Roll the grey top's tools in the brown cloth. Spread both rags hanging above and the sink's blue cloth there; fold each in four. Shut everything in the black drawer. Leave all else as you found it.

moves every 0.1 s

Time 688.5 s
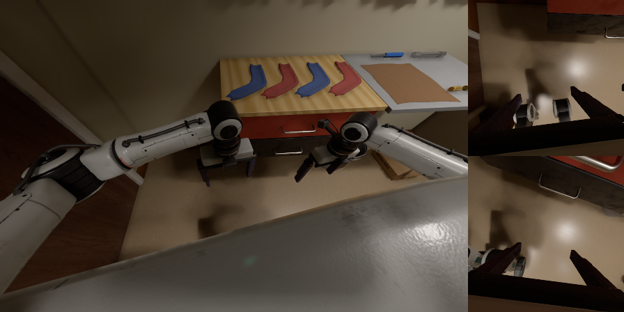C556 R579636320500600500597500525128e628565263 L497620309500600500597500524128e427562283 E486556

hold
E491490
E470465
E442431
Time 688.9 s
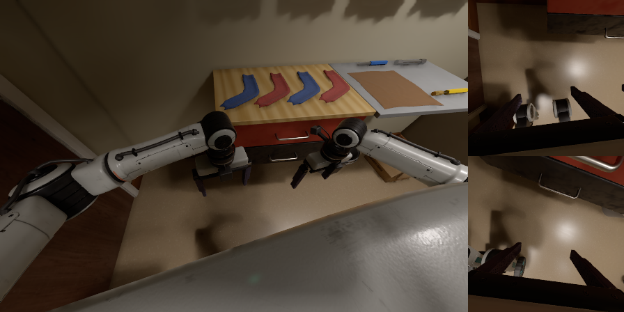C553 R575637322500600500596500529128e627565267 L493621308500600500596500528128e425563279 E483554

E418403
E407390
E413397
E435424
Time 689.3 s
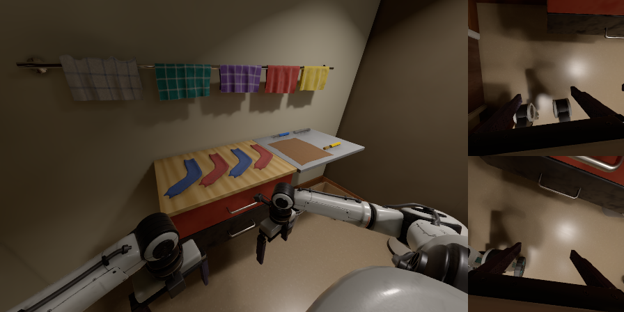C526 R533647338500600500577500564128e602576308 L464632293500600500577500564128e412573239 E460526

hold
hold
hold
hold
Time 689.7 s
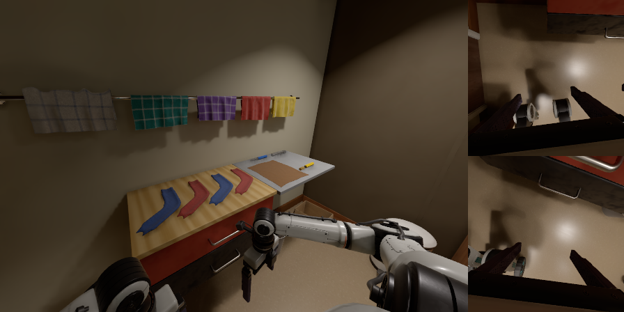C520 R523650340500600500571500571128e595578316 L458634289500600500571500571128e412575230 E455520

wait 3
E493499
E471499
E439500
E410500
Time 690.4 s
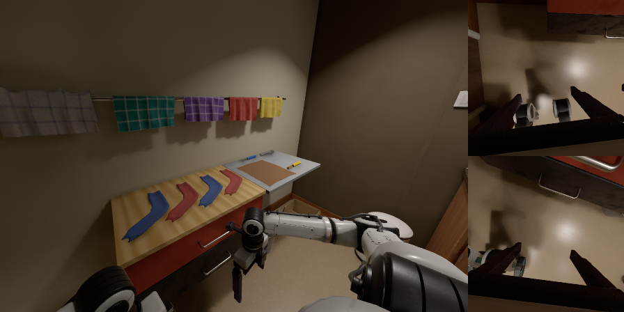C520 R511650342500600500563500578128e584578326 L452634284500600500563500578128e412575221 E449520

E394500
E398500
E421500
hold
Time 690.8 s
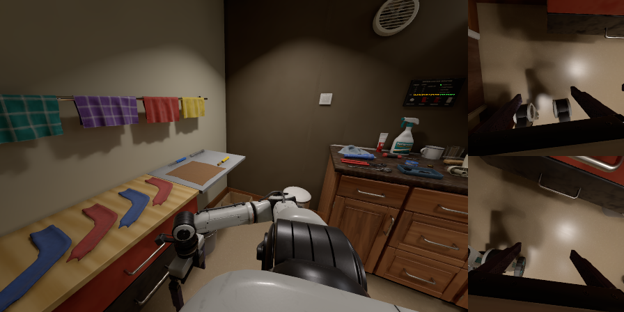C520 R461650335500600500524500597128e535578352 L432634258500600500524500597128e422575184 E424520

hold
hold
hold
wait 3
R500499500 L500499500
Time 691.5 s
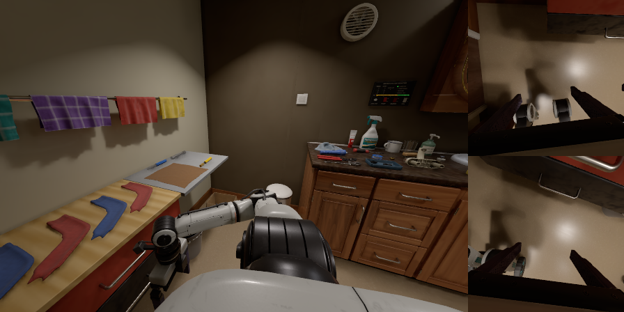C520 R454650332500600500517500599128e526578354 L430634253500600500518500598128e425575178 E420520

R500495500e500495500 L500495500e500495500
R500489500e500489500 L500489500e500489500
R500483500e500483500 L500483500e500483500
R500479500e500479500 L500479500e500480500
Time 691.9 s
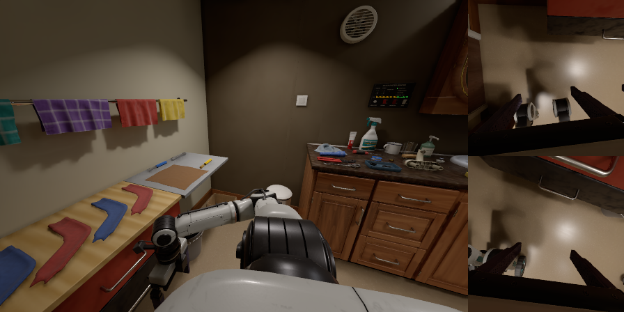C520 R454649332500600500517500599128e526578354 L430634253500600500518500598128e425575178 E420520

R500474500e500476501 L500474500e499477500
R500474500e500477501 L500475500e499477501
R500478500e500479500 L500478500e500479500
R500481500e500480500 L500480500e500480500
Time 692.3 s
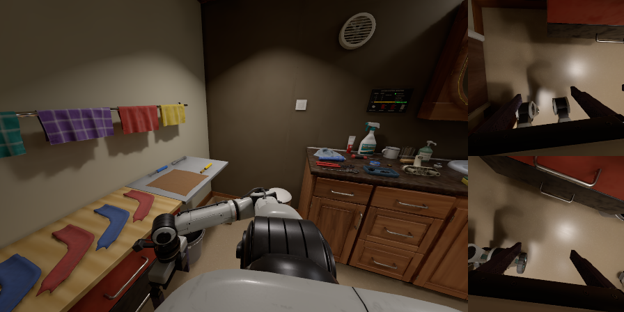C520 R454648332500600500517500598128e526577354 L430632253500600500518500598128e425575178 E420520

R500481500e500480500 L500480500e500480500
R500480501e500480500 L500480500e500480500
R500479501e500480500 L500480500e500480500
R500480500e500480500 L500481500e500480500
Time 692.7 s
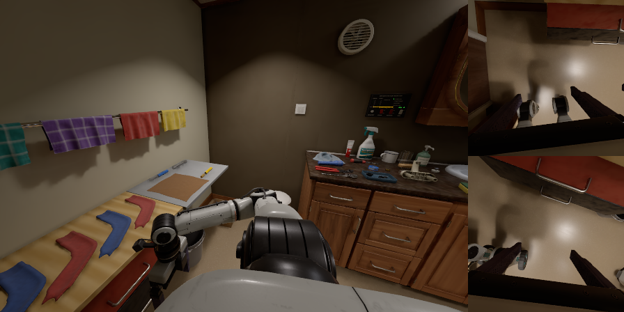C520 R454648332500600500517500598128e526577354 L430632253500600500518500598128e425575178 E420520

R500481500e500480500 L500481500e500480500
R500481500e500480500 L500481500e500480500
R500481500e500481500 L500481500e500480500
R500481500e500481500 L500480500e500481500
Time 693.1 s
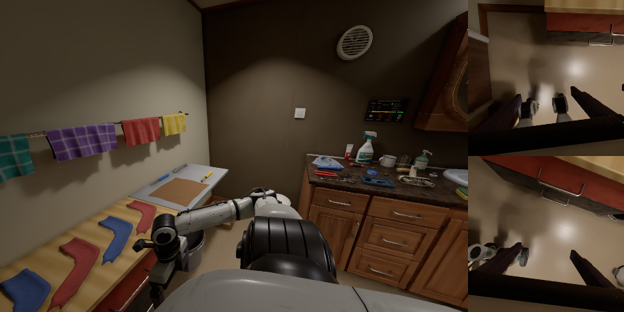C520 R454648332500600500517500599128e526577354 L430632253500600500518500598128e425575178 E420520

R500481500e500481500 L500481500e500481500
R500484500e500482499 L500485500e501483500
R500491500e501487498 L500491500e501487500
hold
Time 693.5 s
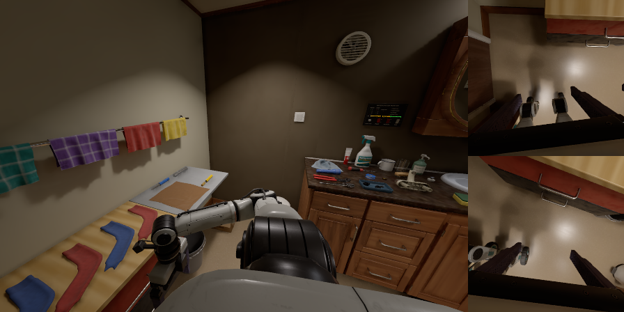C520 R454650332500600500517500599128e526578354 L430634253500600500518500598128e425575178 E420520

hold
hold
hold
hold
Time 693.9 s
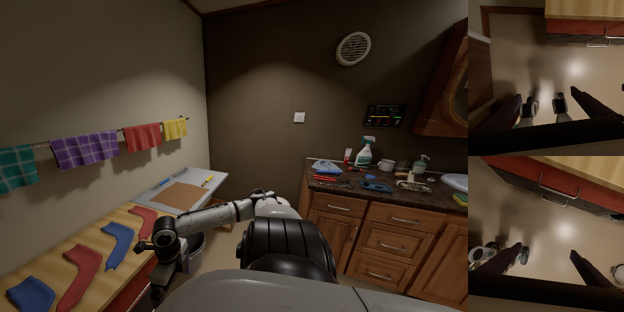C520 R454650332500600500517500599128e526578354 L430634253500600500518500598128e425575178 E420520

R500496497 L500498493
R500493494 L500496486
R499490491 L500495478
R499488488 L500494473
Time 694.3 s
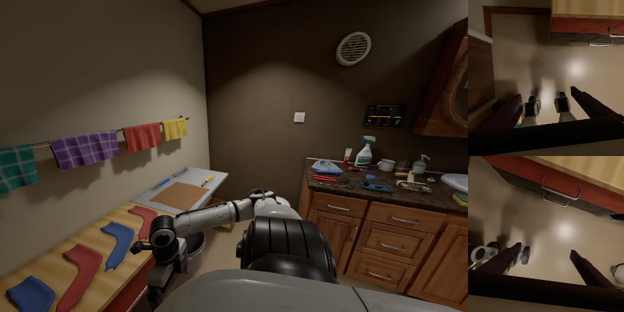C520 R453647329500600500517500598128e525578354 L430632245500600500518500598128e425575173 E420520

R499486486 L499492469
R499485486 L499491466
R499484486 L500492464
R498484485 L500492465e499487465
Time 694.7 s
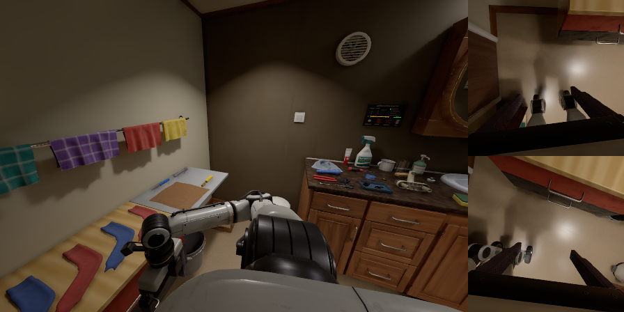C520 R453640323500600500517500599128e522580353 L430629230500600501518499598128e424575158 E420520

R498484485 L500492465e498480465
R499484485e488500500 L499492465e502484465
R499484485e487494503 L500492465
R498484486e486492504 L499491465
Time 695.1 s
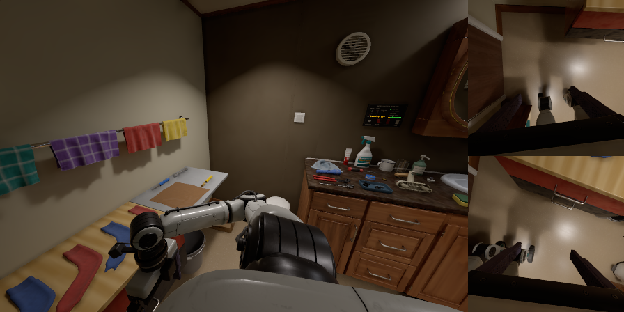C520 R452633316500600500517500599128e517580353 L430625215500600501518499598128e426568142 E420520

R499485485e485494503 L499492464
R499485485e485494502 L499492464
R499484485e484494502 L500492465
R499484485e484495501 L500491465
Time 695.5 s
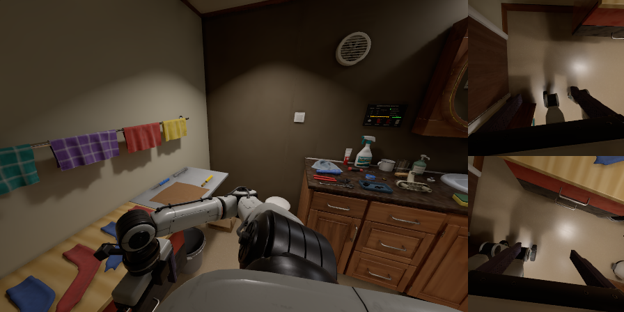C520 R452625310500600500517500599128e510577355 L429621199500600501518499598128e432564126 E420520

R498485485e483495500 L500491464
R498485485e482494500 L499492465
R499485486e483494500 L500493468
R499487488e485494500 L500494472
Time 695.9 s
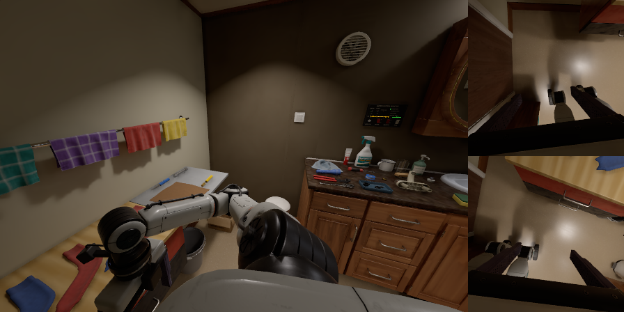C520 R451619303500600500517500598128e502574355 L429618184500600501518499598128e442559112 E420520

R499490491e488494499 L500495477
R499493493e491496499 L499496483
R500496496e495497500 L500498491
L500499497
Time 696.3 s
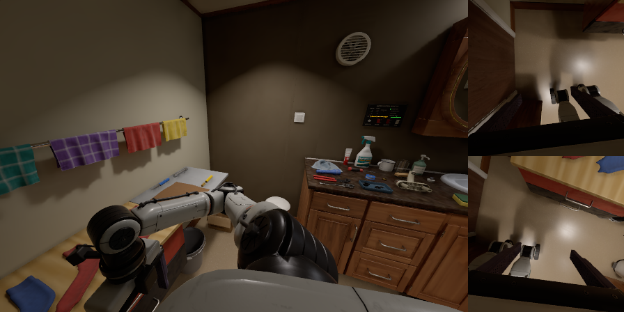C520 R451616301500600500517500599128e498572354 L429616178500600500518500598128e448556105 E420520

hold
hold
hold
B500500497
B500500491
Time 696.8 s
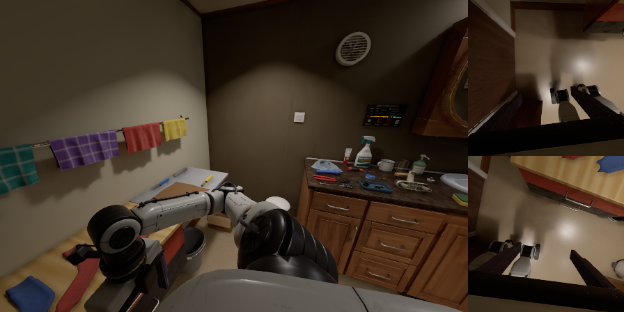C520 R451616301500600500517500599128e499572355 L429616178500600500518500598128e448556106 E420520

B500500483
B500500476
L500500501 B500500470
R500500501500501500500 B500500465
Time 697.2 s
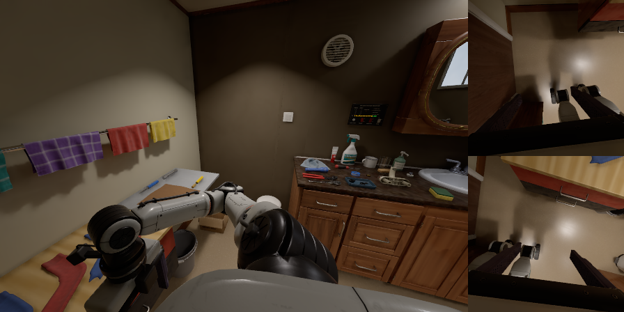C520 R451616301500600500517500599128e498572355 L429616178500600500518500598128e448556106 E420520

B500500459
B500500452
R501500500 B500500447
B500500442
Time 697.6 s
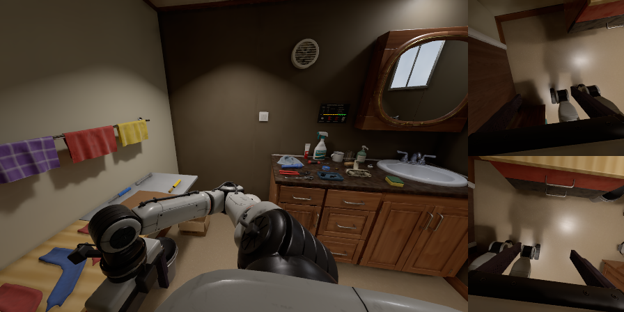C520 R451616301500600500518500598128e499572355 L429616178500600500518500598128e448557106 E420520

B500500438
B500500433
B500500429
L500500501 B500500426
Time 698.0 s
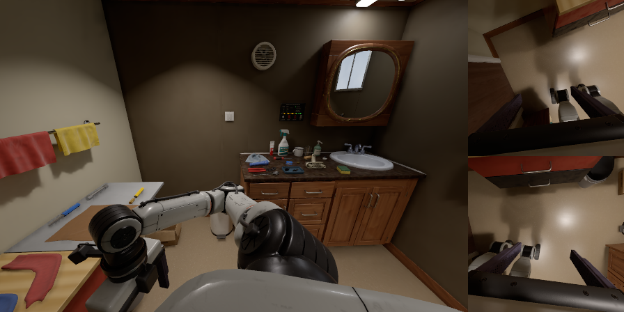C520 R451616301500600500518500598128e499572355 L429616178500600500518500598128e448557106 E420520

B500500424
B500500421
B500500419
B500500418
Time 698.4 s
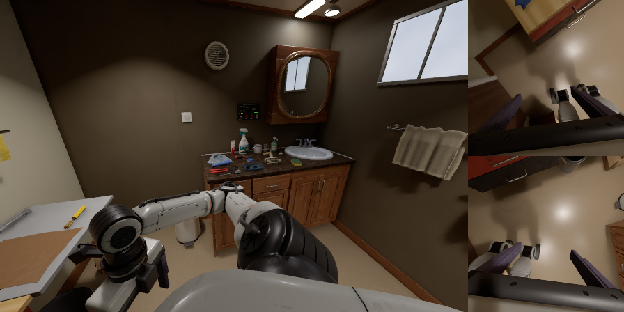C520 R451616301500600500518500598128e503572355 L429616178500600500518500598128e444557108 E420520

B500500418
B500500418
B500500418
B500500418
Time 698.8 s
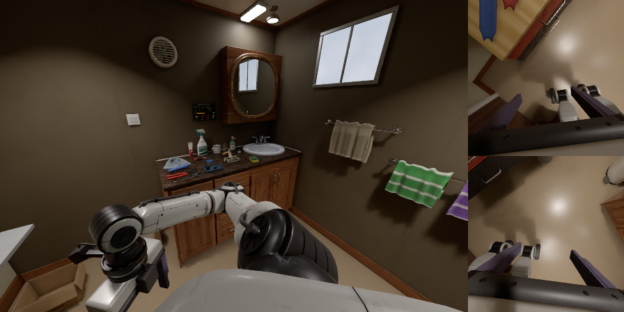C520 R451616301500600500518500598128e499572355 L429616178500600500518500598128e448557106 E420520

B500500420
B500500423
B500500425
B500500428
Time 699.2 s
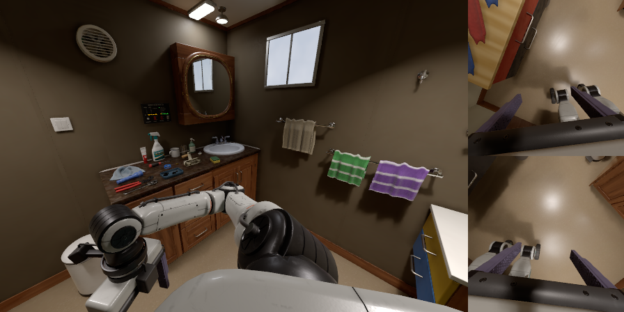C520 R451616301500600500518500598128e499572355 L429616178500600500518500598128e448557106 E420520

B500500432
B500500436
B500500440
B500500445
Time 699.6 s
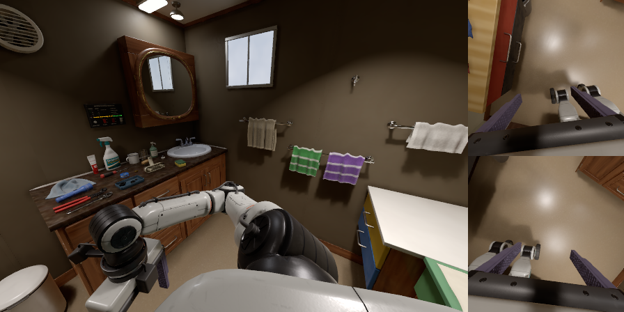C520 R451616301500600500518500598128e499572355 L429616178500600500518500598128e447557106 E420520

L500500499 B500500451
B500500457
B500500462
B500500468
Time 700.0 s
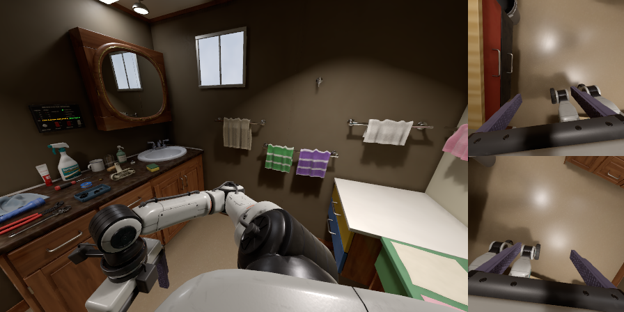C520 R451616301500600500518500598128e499572355 L429616178500600500518500598128e448557106 E420520

B500500475
B500500482
R499500499 B500500488
L500500499 B500500494
